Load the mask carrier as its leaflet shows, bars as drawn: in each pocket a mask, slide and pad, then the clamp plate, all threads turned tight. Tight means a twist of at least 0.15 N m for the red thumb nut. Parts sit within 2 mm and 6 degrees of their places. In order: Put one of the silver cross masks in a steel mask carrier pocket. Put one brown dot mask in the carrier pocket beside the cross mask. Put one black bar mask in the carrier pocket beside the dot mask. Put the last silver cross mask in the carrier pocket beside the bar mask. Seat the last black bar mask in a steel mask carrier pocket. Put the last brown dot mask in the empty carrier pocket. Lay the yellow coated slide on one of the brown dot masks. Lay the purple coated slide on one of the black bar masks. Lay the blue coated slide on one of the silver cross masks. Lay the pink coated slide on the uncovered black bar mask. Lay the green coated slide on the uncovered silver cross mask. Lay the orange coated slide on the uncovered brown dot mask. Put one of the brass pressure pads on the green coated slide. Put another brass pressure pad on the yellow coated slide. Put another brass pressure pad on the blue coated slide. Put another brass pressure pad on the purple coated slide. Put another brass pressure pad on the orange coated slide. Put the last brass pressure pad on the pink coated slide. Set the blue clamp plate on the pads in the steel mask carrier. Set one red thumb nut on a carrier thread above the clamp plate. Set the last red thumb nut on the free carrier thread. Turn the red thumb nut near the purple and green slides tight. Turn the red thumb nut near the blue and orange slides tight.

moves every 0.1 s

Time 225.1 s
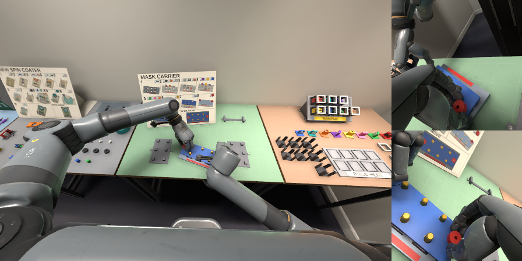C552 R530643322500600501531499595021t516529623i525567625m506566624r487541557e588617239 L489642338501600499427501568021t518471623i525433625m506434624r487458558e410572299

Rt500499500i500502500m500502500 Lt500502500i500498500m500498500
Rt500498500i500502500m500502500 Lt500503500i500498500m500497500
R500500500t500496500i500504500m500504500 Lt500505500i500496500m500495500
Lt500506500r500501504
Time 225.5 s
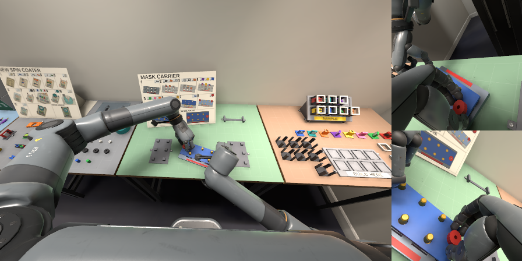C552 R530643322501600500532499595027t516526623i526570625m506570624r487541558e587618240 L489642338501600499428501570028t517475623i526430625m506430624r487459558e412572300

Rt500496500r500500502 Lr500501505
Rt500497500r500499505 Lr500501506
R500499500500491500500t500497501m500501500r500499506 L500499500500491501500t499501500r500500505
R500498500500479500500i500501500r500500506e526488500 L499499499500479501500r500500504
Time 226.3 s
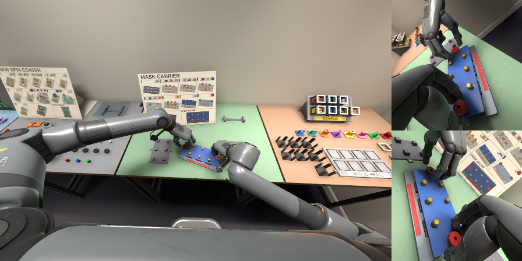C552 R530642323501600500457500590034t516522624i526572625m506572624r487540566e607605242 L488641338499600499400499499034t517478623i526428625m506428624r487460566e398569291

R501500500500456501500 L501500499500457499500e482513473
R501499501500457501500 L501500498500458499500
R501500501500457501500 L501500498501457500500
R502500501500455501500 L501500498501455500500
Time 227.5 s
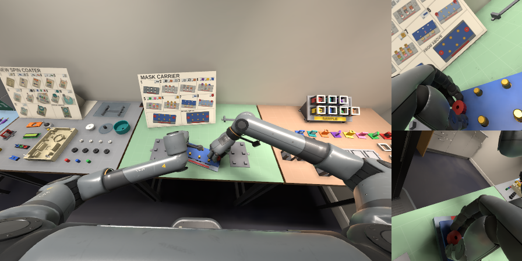C552 R531643323500600500408500461023t517528624i525567625m506567624r487540567e613581275 L489643337500600499496499400023t517473623i525434625m506434624r487460566e408602272

R500500499500527499500t501516495i499492498m500493497r500500497 L499500500500527500500t501489497i500506498m500505498r500500498
R500500499500535500500 L499500499500534500500t502484495i499509497m500507497r500500497
R500500499500539500500t502513496m500494498r500500497 L499499499500539500500t501486496m500506498e473468506
R499500499500540500500t503511497r500500497 L499499500500541499500r500500497
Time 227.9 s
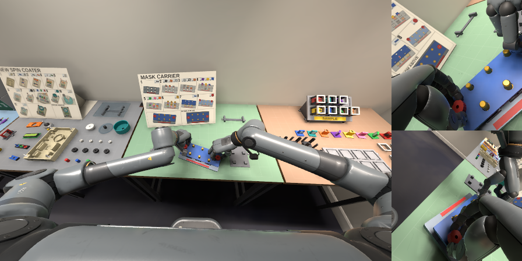C552 R531643323501600500401501513018t516531623i525566624m506565624r487540563e619580265 L489643338499600499446499416018t517469622i525434624m506435623r487460564e398592273

R499500498500540500500r500500497 L499499501500541499500t501486496i499510497m500507498r500500497
R499499498500541500500m500495499r500500497 L499499501500541499500t501487496m500506498
R498500498500541500500t502510498i500494499m500496499r500500497e491533467 L499499501500542500500t501488497i499509498r500500497
R498500499500541500500t502509498i500495499 L499499501499541500500t501489497i499508498m500505498
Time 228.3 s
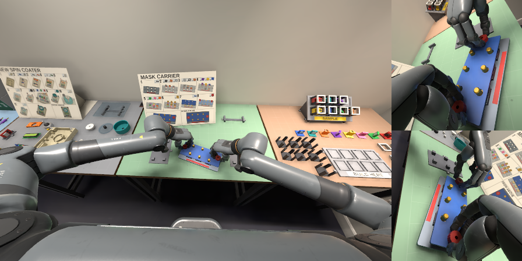C552 R531643323501600500422501562018t516530623i525565624m506565624r487540560e619588252 L489643337499600500410499456018t517469623i525435624m506436623r487460561e393575281

R499499499500542500500t502508498i500496499r500501498 L498500502499541500500m500504499r500499497
R498500499501542500500t502506498i500497499m500497499r500501498 L498500502500541500500t501491497i499507498
R498500500500542499500t502504499i500497499m500498499 L499499502500541500500t500492498i500506498m500503499r500499498
R499500500500541499500r500501499 L499499502499541500500t500493498r500499499
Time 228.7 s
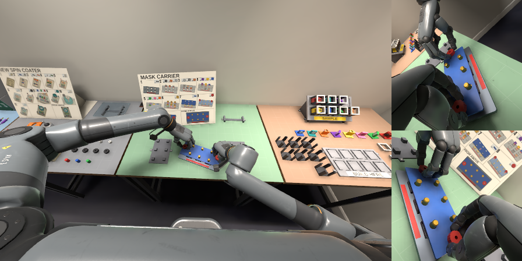C552 R530643323499600500481500598019t517530623i525566624m506566624r487541557e606605242 L488643338499600500403499524018t517469623i525434624m506435624r487459558e399569292

R499500500500538499500m500497499 L499499501499539500500r500499499
R499500500499534499500t501503499i500498499m500498499e465523502 L500499501499535500500t500496499i500505499m500502499
R499500500499528499500t500501500i500499500m500499500 L500499501500528500500t500499500i500501500m500501500
R499500500500520499500t500499500i500501500m500501500r500499500 L500499501500520500500t500501500i500499500m500499500r500501501
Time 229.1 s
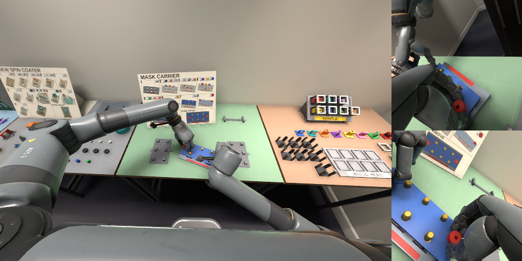C552 R530643322500600500528500596020t516529623i525566624m506566624r487542557e591616241 L488643338500600500424500565020t517470623i525433625m506435624r487458557e409571299

R499499499500510499500t500499500i500502500m500502500 L500499500500511500500t500501500i500499500m500499500
R500500499t500498500i500503500m500503500 Lt500502500i500498500m500498500
Rt500497500i500503500m500503500 Lt500503500i500498500m500498500
Rt500494500i500504500m500504500r500500503 Lt500504500i500496500m500496500
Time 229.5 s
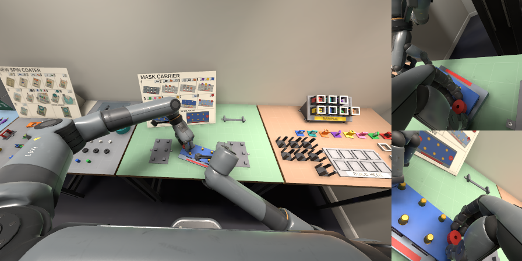C552 R530643322500600500533500594025t516527623i526569624m506569624r487541557e588617241 L488642338500600500428500570024t517472623i526431625m506433624r487459558e411571300

Rr500499505 Li500497500
Rt500496500m500502500r500499506 Lt500503500r500500502
R500500500500497500500r500499506 L500500500499497500500t500503500m500498500r500501505
R500499500500486500500 L500499500499486501500t500503501r500501506
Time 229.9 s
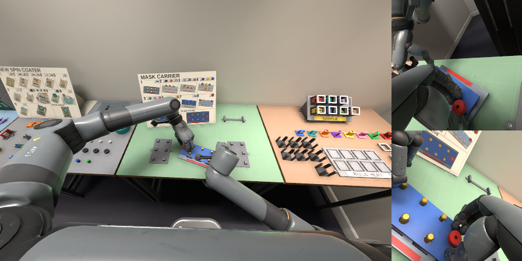C552 R530643322500600500528500596033t516522623i526572624m506572624r487540564e589617241 L488642338500600499425501566031t517476623i526428625m506429624r487460561e411571300

R500498500500473500500r500500503 L500498500500473501500r500500506
R501498500500459500500e544472501 L500498499501460500500r500500504
R501498499500451501500 L499498499501451500500t500501500
R501498499500452501500 L499498499500451500500
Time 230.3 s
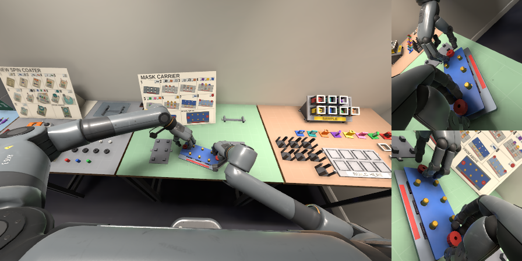C552 R530643323501600500466500594033t516522623i526572624m506572624r487540566e605606242 L488642338498600499400498509033t517478624i526428625m506428624r487460566e400570292

R501498500500455501500 L501499498500456499500r500500501e478504475
R501499501500456501500 L501500498501458499500e484518473
R501500501500457501500 L501500499501457500500
R502500501500457501500 L501500498501456500500
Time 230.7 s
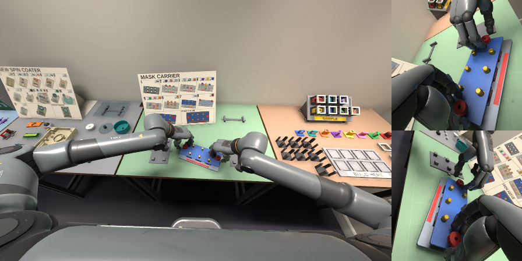C552 R531642323501600500415501553033t516522623i526572624m506572624r487540566e619588252 L488641338499600498415498447034t517478624i526428625m506428624r487460567e393575281

R502499502500454500500 L502500499501454500500
R502499502500452500500 L501500500501451500500
R501499502499452501500e487492536 L501501501501452501500
R500500501499455501500 L501501500501455501500
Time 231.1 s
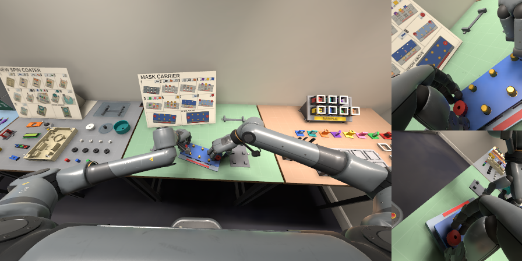C552 R531642323500600501401500486033t516522623i526572624m506572624r487540566e618578268 L489642338500600498471498404034t517478624i526428625m506428624r487460567e399593274

R499501501499462501500t500505500i500496500m500495500 L501502500501463501500t500495500i500505500m500504500
R499502500499472500500 L500503500501473501500
Rm500495500 Li499505500m500504500
R500500500500505500500t500504500i500496500m500496500 L500501499500504501500t500496500i500504500m500504500
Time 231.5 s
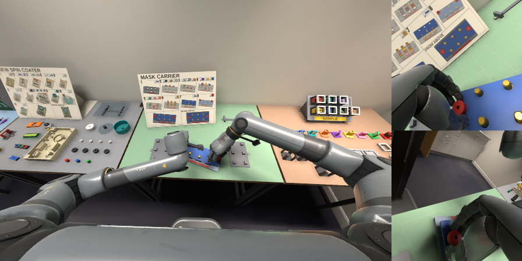C552 R531643323500600500410500456024t516527623i525568624m506567625r487540566e612579276 L489643338500600499501499400025t517474624i525433625m506432624r487460567e408602273

R500500499500520500500t501501500i500500501m500499500 L499500499500519501500t500497499i500502499m500501500e483485502
R500500499500530499500t501510497i500496499m500495498r500501499 L499500499500530500500t501488497i499506498m500505498r500500498
R500500499500536499500t502517495i499492498m500492497r500500497 L499500500499537499500t502481494i499511497m500508497r500500497
R500500499500540500500t501515496i499493498 L499499500499540499500t501483495
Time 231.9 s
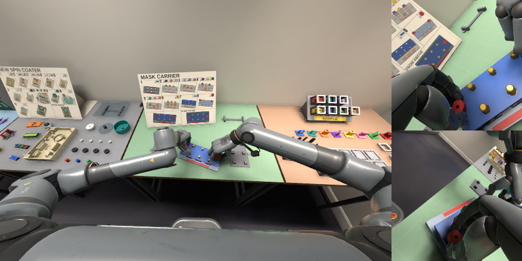C552 R531643323501600500400501502018t517531622i525566624m506565624r487540564e618578268 L489643338499600498456498410018t517469622i525434624m506436623r487460565e399593274

R499500498500541501500t502514496i499492498m500492497r500500497 L499499500500541499500r500500497
R499500498500541501500m500492497r500500497 L499499501500542499500i499511497m500507498r500500497
R499500498500541500500t502512496r500500497 L499499501500542499500t502486496i499510497m500506498
R498500499501541500500t502511497i500494499m500493498r500500497e490536468 L499499501500541499500t502488497i499508498m500505499r500500497
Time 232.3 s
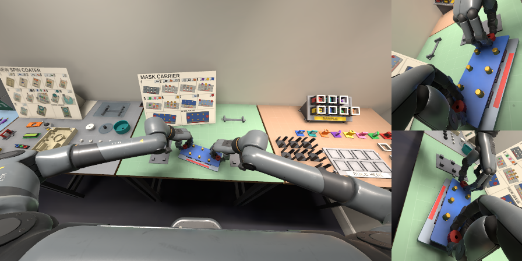C552 R531643323500600500420501560017t517531623i525566624m506564624r487540561e621583255 L489643337499600499411499453017t517469623i525435625m506436624r487460561e393578280

R498499499501541500500t502510498m500494498r500500497 L499499502500541500500t501490497i499507498m500504499
R498499499500541500500t502510498i500496499 L499499502500541500500t501492498i500506498m500503499r500500497
R498500500500542500500t502508498m500495498r500501498 L499499502499541500500t500493498m500502499r500499497
R498500500500542500500t501506498i500497499m500496498 L499499502499542500500t500494499i500505499
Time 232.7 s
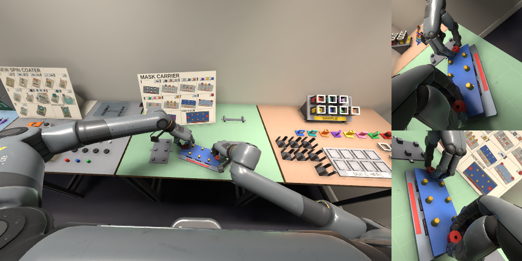C552 R530643323500600500463500593018t517531623i525566624m506564624r487540558e610601244 L488643338499600499400499505018t518469623i525434624m506435624r487459558e397568291

R498499500500540499500t501505499i500498499m500497499r500501499 L500499501499541499500t500495499m500501500
R499499500500537499500t501504499r500501499 L500499501499538499500t500494499i499506499m500502500r500499499
R499500500500532499500t501502500i500499500m500498500 L500500501500532500500t500497499i500503499m500501499
R499500500499526499500t500501500i500500501m500499500r500499500 L500499501500526500500t500500499i500500499m500501500r500500501
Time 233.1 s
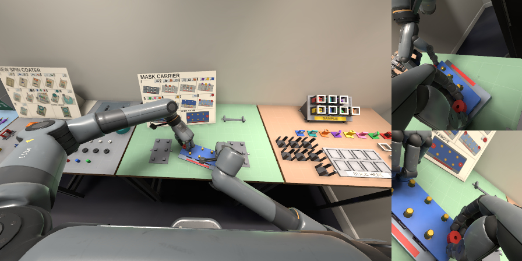C552 R530643323500600501522499598020t517529623i525566624m506565625r487542557e595614241 L488642338500600499421500561019t517470623i525433625m506435624r487458557e408571298

R499499500499517499500t500499500i500501500m500501500r500499501e481509505 L500499500500518500500t500501500i500499500m500499500r500501501
R499500500500508499500i500502500m500502500 Lt500502500i500499500m500499500
Rt500498500i500503500m500503500 Lt500502500i500498500m500498499
Rt501498500i500503500m500503500 Lt500503500i500498500m500497500
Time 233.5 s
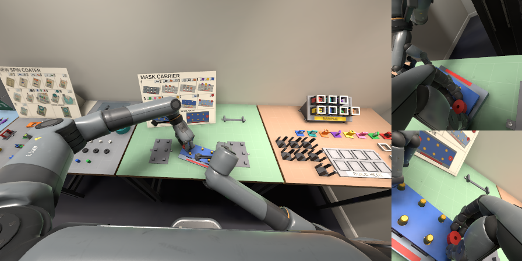C552 R530643323500600501533499594023t516528623i525568625m506567625r487541558e589616242 L488642338500600499429500570023t517471623i525431625m506433624r487459558e412571300

Rt501494500i500504500m500505500r500500503 Lt500506500i500496500m500494500r500501503
Rr500499506 Li500497500r500501506
Rt500496500 Lt500504501m500497501
Rr500500505 Lt500502501r500500505
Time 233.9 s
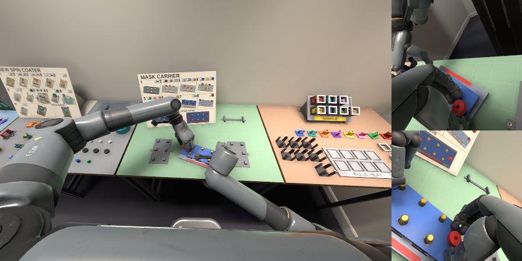C552 R530643323501600501533499594033t517522623i526572625m506571625r487540563e589616242 L488642338500600499428500570033t517477623i526428625m506427625r487460563e412571300

R500499499500494500500r500500503 L500500500500495500500r500500504
R500499499500482501500r500500503 L500499500500483500500t500501500m500501500
R501499499500469501500 L500498500500469500500
R501498499500456500500e547468503 L499497500500455500500e467491478
